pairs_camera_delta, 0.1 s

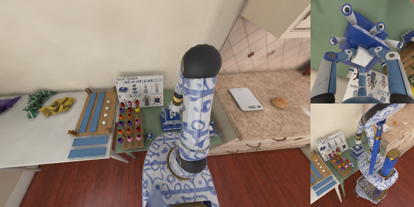R 139 77 799, -2 55 83, -100 5 -5, 42, tips 0 -25 146, 23 12 146, -32 18 146. Base. Camera 867, 0 -57 -82

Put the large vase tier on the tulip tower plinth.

position x=+0 y=+8 z=+10 rotation rx=+0.0 ry=+0.1 rz=+0.0 grip=-14 thumb thumb_x=+0 thumb_y=+11 thumb_z=-4 index index_x=-14 index_y=-6 index_z=-6 middle middle_x=+18 middle_y=-9 middle_z=-6
